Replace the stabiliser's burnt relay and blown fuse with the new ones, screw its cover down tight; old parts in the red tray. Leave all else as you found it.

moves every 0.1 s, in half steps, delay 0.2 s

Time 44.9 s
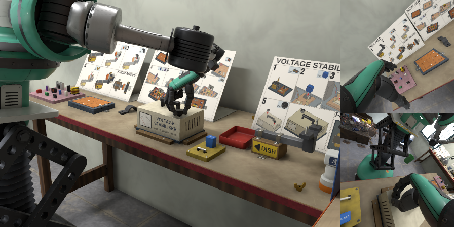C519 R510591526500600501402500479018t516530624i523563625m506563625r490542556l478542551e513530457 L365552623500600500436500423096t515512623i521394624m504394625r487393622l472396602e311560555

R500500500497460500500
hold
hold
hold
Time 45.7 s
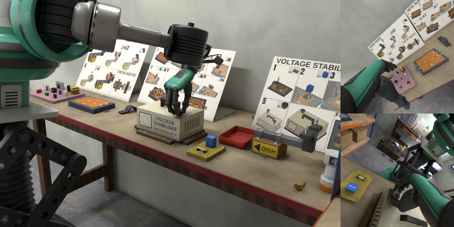C519 R510591526500600499426499433019t516529624i524563625m506563625r490542556l478542551e511529468 L365552623500600500436500423096t515512623i521394624m504394625r487393622l472396602e311560555

R500500500502578499500t500499500i499503500m500503500
R500500497502602499500t500498500i500503500m500503500e511500423
R500500497500614500500t500495500i500506500m500505500r500500503l500499503
R500500497501616502500t500496500i500504500r500499504
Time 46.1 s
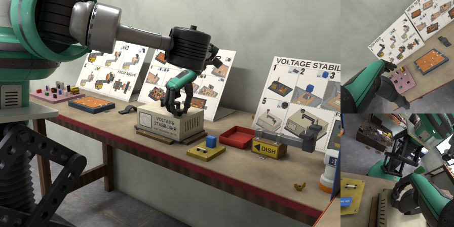C519 R510591527500600500405500469024t515527625i523566626m506566625r490542556l478542551e512530462 L365552623500600500436500423096t515512623i521394624m504394625r487393622l472396602e311560555

R499500498503618500500t500498500r500498508l501498506
R500498497502618499500l500499504e491474391
R499498498502618499500l500500503
R499498498503616500500r500500502l500500502
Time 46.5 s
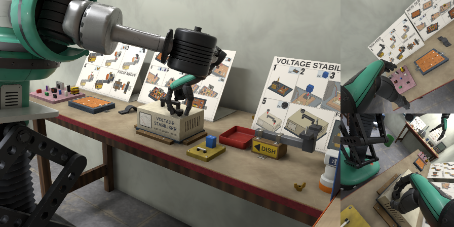C519 R510592526501600499413501549032t515523625i523570626m506570625r490540562l478540555e513529442 L365552623500600500436500423096t515512623i521394624m504394625r487393622l472396602e311560555

R499500498503604500500r500500502
R499500498503590500500
R498498501502582499500l501500501
R497498502502580499500
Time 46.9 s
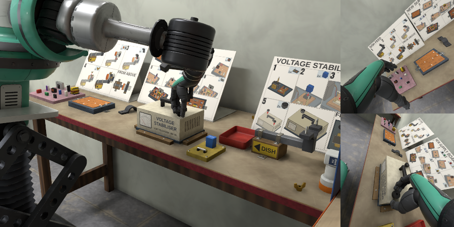C519 R510591526500600498472502596031t515523625i523570626m506570625r490540566l478540558e510524425 L365552623500600500436500423096t515512623i521394624m504394625r487393622l472396602e311560555

R497498502502580499500
R500500500502584499500l500499501
R500498500502594499500
R501498502502604499500
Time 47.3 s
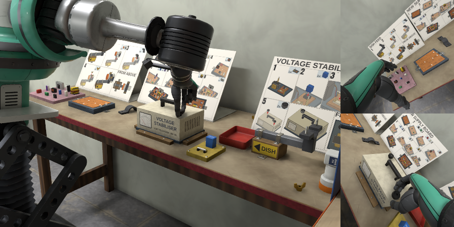C519 R510591526499600499527501596031t515523625i523570626m506570625r490540566l479540559e508522421 L365552623500600500436500423096t515512623i521394624m504394625r487393622l472396602e311560555

R500498503500610497500
R501498502499612498500e517546589
R498498501499594498500
R500498500499570498500
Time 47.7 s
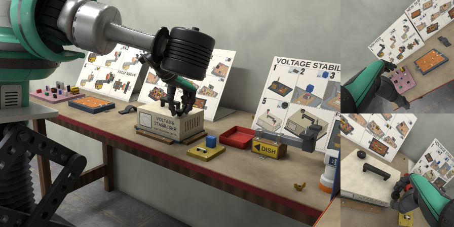C519 R510591526499600500584501554031t515523625i523570626m506570625r490540566l479539560e510529428 L365552623500600500436500423096t515512623i521394624m504394625r487393622l472396602e311560555

R499500498497540500500
hold
hold
hold
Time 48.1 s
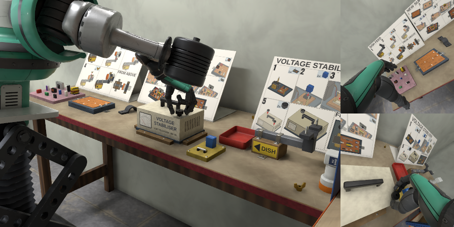C519 R510591526500600500599500513031t515523625i523570626m506570625r490540566l479539560e511535441 L365552623500600500436500423096t515512623i521394624m504394625r487393622l472396602e311560555

R500500500500498500500t500503500i500496500m500497500
R500500500500494500500t500506500i500494500m500495500
R500500500500492500500i500494500
R499500498500488500500t500505500i500494500m500495500
R500498500500478500500t500500499i500494500m500495500
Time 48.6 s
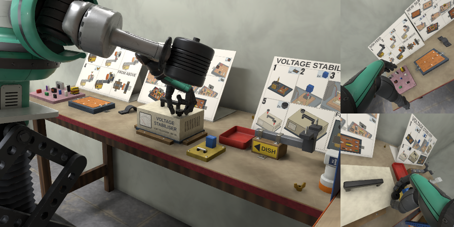C519 R510591526500600500599500515026t515526625i523567626m506567625r490540566l479539560e511535441 L365552623500600500436500423096t515512623i521394624m504394625r487393622l472396602e311560555

R500500500500462500500t500501500i500498500m501500500
R500500500500430500500t500507498i500496498m500498498r500500499l500500499
R499500498500402500500t500513497i499495498m500497498r500500497l501500498
R500500497500390500500t501516495i499493497m500494497l501500497
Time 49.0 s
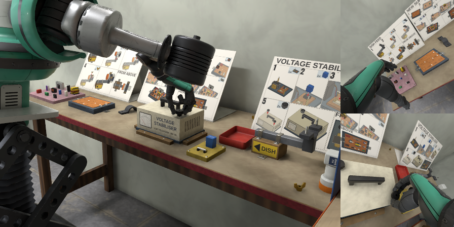C519 R510591526500600500595500530021t516527624i524563626m506563626r490540566l479539560e511533437 L365552623500600500436500423096t515512623i521394624m504394625r487393622l472396602e311560555

R500500497500390500500m500494498r500500497
R500500497500400500500t500514496i499492497r500500497l501500497
R502500499501410502500r500500497
R502500499501416502500t500513497m500493498r500500497l501501498
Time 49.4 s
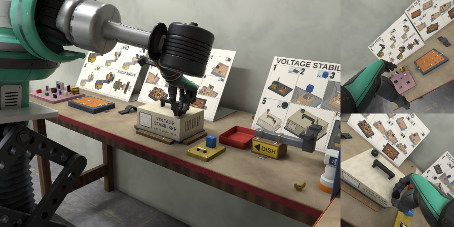C519 R510591526500600498551502586018t516530624i524563625m506564625r490540563l479539557e509525423 L365552623500600500436500423096t515512623i521394624m504394625r487393622l472396602e311560555

R502500499501418502500r500500497l500500498e505494511
R502500499501418502500
R503500500501416502500t502513496r500501497l500500498
R500500500498404501500
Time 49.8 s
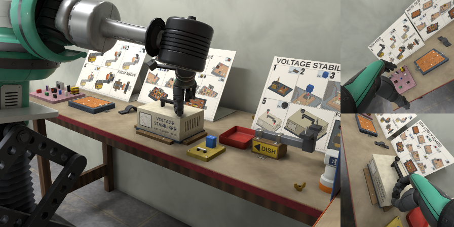C519 R510591526500600499493501600018t515530624i524563625m506564625r490540560l479539554e508523422 L365552623500600500436500423096t515512623i521394624m504394625r487393622l472396602e311560555

R500500500498390501500
R500500500500382503500r499501499l500501499e517526593
R500500500500380503500
R498498501498382501500
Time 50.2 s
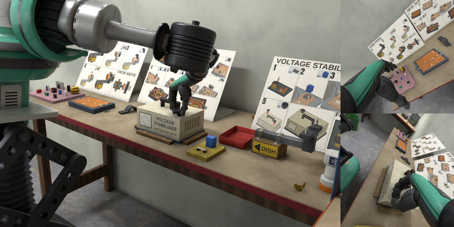C519 R510591526501600499433501574018t515530624i524563625m506564625r491540557l479539552e511527431 L365552623500600500436500423096t515512623i521394624m504394625r487393622l472396602e311560555

R498498501498382501500r500502499l500501499
R498498501497380500500e497500606
R498498501497384500500
R500498500496404498500
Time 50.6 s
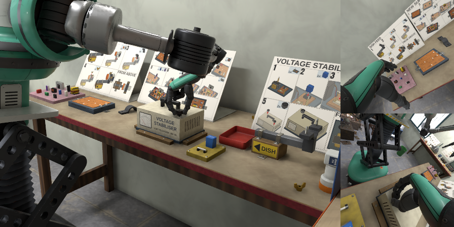C519 R510591526500600501400500500018t515530624i524562625m506564625r490541557l478541551e513531452 L365552623500600500436500423096t515512623i521394624m504394625r487393622l472396602e311560555

R500498500497430500500e493490549
R500498500497460500500
hold
hold
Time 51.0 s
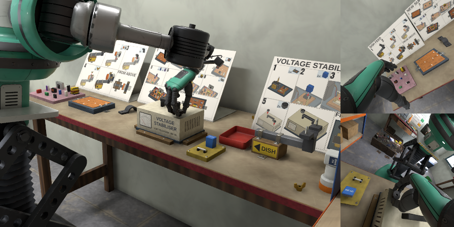C519 R510591526500600501422500437018t516530624i524562625m506564625r490543556l478541551e511529466 L365552623500600500436500423096t515512623i521394624m504394625r487393622l472396602e311560555

hold
R499496498
R499492498
R500488500
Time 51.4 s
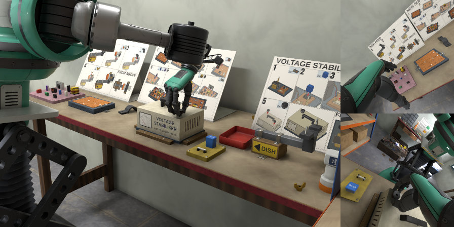C519 R510591526500600500426500432018t515530624i524562625m506564625r490543556l478541551e511529468 L365552623500600500436500423096t515512623i521394624m504394625r487393622l472396602e311560555

R500490500
R500494500
hold
hold
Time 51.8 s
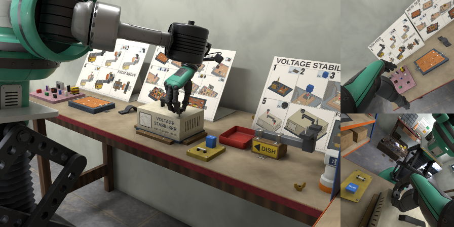C519 R510589526500600500426500432018t515530624i524562625m506564625r490543556l478541551e511528468 L365552623500600500436500423096t515512623i521394624m504394625r487393622l472396602e311560555

R500486500e503484500
R500474500500504500500e506472498
R508470501500528500500e508476487
R516480501500556500500t502514496i498493498m500493497l500501500e507492473
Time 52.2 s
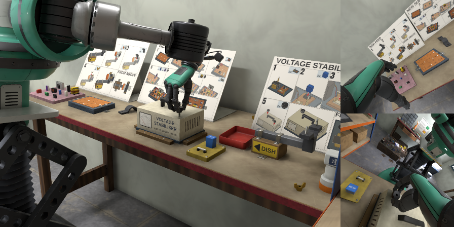C519 R510587526500600500426500433018t516530624i524562625m506564625r490543556l478541551e512527468 L365552623500600500436500423096t515512623i521394624m504394625r487393622l472396602e311560555

R524490503500584500500e507500455
R528496502500598500500e508502443
R530500501500604500500e505506425
R530500504502606499500
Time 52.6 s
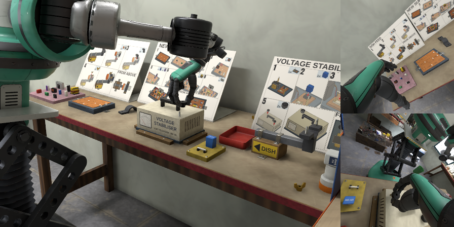C519 R514584527500600499404500470018t516530624i523563625m506563625r490543556l478542551e513524463 L365552623500600500436500423096t515512623i521394624m504394625r487393622l472396602e311560555

R530500504503606500500
R530500504503606500500
R530502504502606499500
R530502504502608499500e489480419
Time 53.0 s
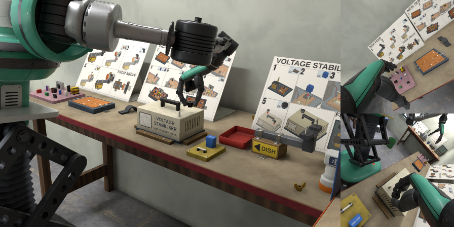C519 R520584528500600499410501543018t516530624i523563625m506563625r490543556l478542551e514525448 L365552623500600500436500423096t515512623i521394624m504394625r487393622l472396602e311560555

R530502504502608499500
R530504504502606499500
R527504503502598499500
R524506503503592498500
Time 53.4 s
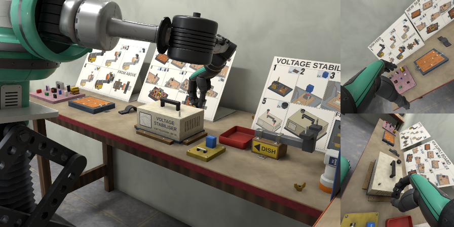C519 R526585528500600498464502593018t516530624i523563625m506563625r490543556l478542551e512522432 L365552623500600500436500423096t515512623i521394624m504394625r487393622l472396602e311560555

R523510505503590498500
R523518505502588499500
R522534504502582499500
R518564504500562497500
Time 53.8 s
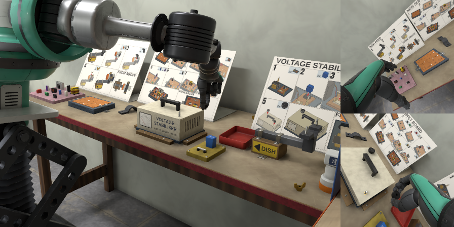C519 R531587529499600499529501596018t516530624i523563625m506563625r490543556l478542551e510520425 L365552623500600500436500423096t515512623i521394624m504394625r487393622l472396602e311560555

R510592503500540497500
R504600502
R500588500
R499564498t500514496i499493498
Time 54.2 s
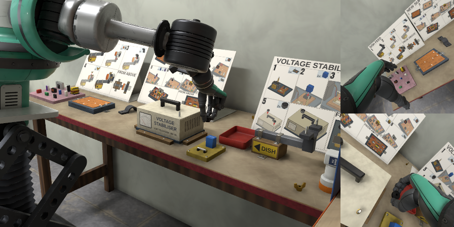C519 R534601530499600500563501578018t516530624i523563625m506563625r490543556l478542551e511525429 L365552623500600500436500423096t515512623i521394624m504394625r487393622l472396602e311560555

R499542498
R500528500
R500520500
hold
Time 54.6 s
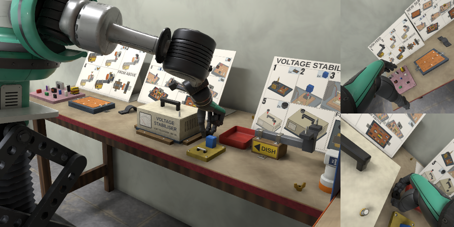C519 R534613529500600500563501578018t516530624i524563625m506563625r490543556l478542551e511530433 L365552623500600500436500423096t515512623i521394624m504394625r487393622l472396602e311560555

hold
R500500500
hold
Rt500509497i500496499m500496498
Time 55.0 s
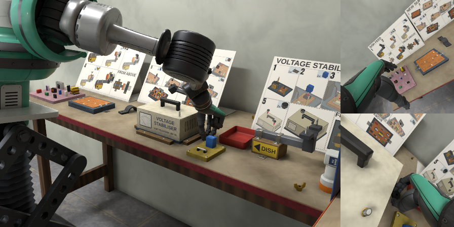C519 R534615529500600500563500578018t516530624i524563625m506563625r490543556l478542551e511531434 L365552623500600500436500423096t515512623i521394624m504394625r487393622l472396602e311560555

Rt500502500i500499500m500499500
Rt500499500i500501500m500501500
Rt500499500i499502500m500501500
Rt500499500i500502500m500502500
Rt500498500i500503500m500503500
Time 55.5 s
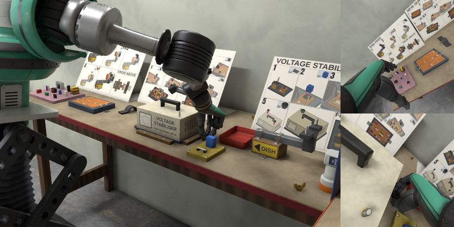C519 R534615529500600500563500578020t516528625i524563625m506564625r490543556l478542551e511531434 L365552623500600500436500423096t515512623i521394624m504394625r487393622l472396602e311560555

Rt500494500i500506500m500507500r500499502l500499501
Rm500505500r500497503l501497503
Rt499497500i500504500r500498506l500499504
Rr500499504l501498504
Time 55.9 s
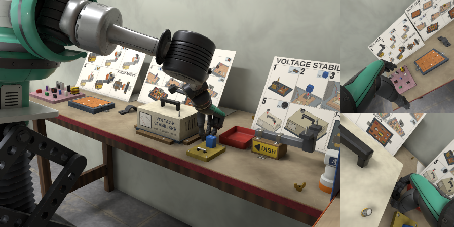C519 R534615529500600500563500578027t516526624i524567625m506568625r490543556l478542551e511531434 L365552623500600500436500423096t515512623i521394624m504394625r487393622l472396602e311560555

Rl501499506
Rr500500502
R500494500r500500502l500501503
R500478500r500500502l500500501
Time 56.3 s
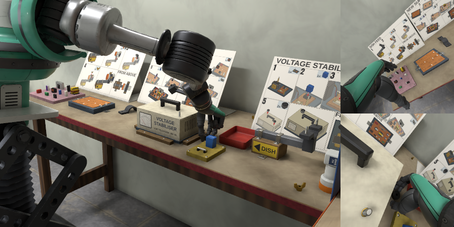C519 R534615529500600500563500578033t515523624i524571625m507571625r490540562l479539556e511531434 L365552623500600500436500423096t515512623i521394624m504394625r487393622l472396602e311560555

R500458500r500500502e503478490
R500438500r500500502
R502422499r500500502
R500406500
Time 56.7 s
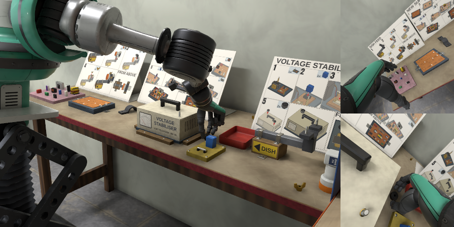C519 R534611530500600500563500578033t515523624i524571625m507571625r490540564l478539559e511529433 L365552623500600500436500423096t515512623i521394624m504394625r487393622l472396602e311560555

R497394502500504500500
R488390511500512500500
R476402525498522501500
R455432544498542501500e516494560
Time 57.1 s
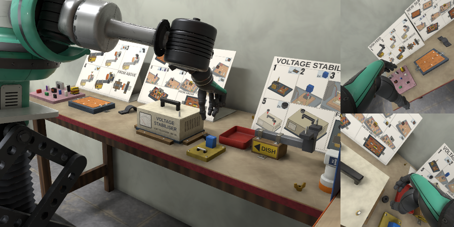C519 R534593530500600500564500577033t515523624i524571625m507571625r490540566l479539559e511523429 L365552623500600500436500423096t515512623i521394624m504394625r487393622l472396602e311560555

R438464561500558500500
R429484573500566500500
R429496573500566500500
R429498573500566500500
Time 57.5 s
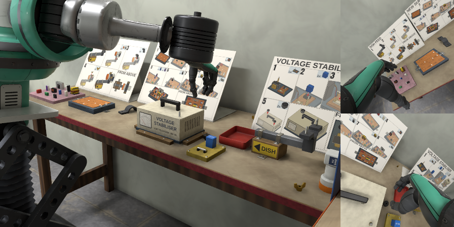C519 R526578537500600500582500558033t515523624i524571625m506571625r490540566l479539559e513522438 L365552623500600500436500423096t515512623i521394624m504394625r487393622l472396602e311559555

R428500571500568500500e475520648
R426500572500568500500e459516649
R427500569497566500500e447502643
R430506567498562501500e440490629
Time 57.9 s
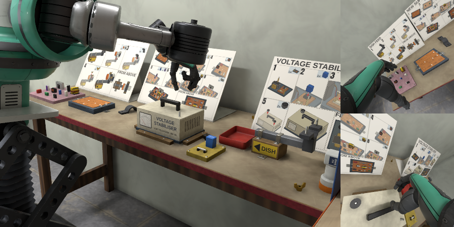C519 R512577552499600500599501514033t515523624i524571625m506571625r490540566l479539559e512527466 L365552623500600500436500423096t515512623i521394624m504394625r487393622l472396602e311560555

R440514557500554500500e439482607
R460524536500534500500e456486569
R480526517500516500500e476490535
R495518503500506500500e491496511
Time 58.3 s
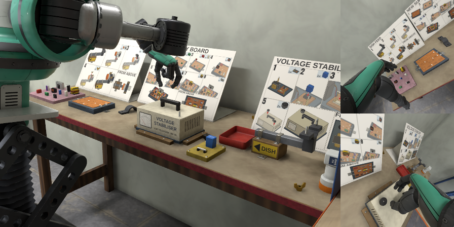C519 R499578566500600500596500471033t515523624i524571625m506571625r490540566l479539559e500526493 L365552623500600500436500423096t515512623i521394624m504394625r487393622l472396602e311560555

hold
hold
hold
R501514502e500496503
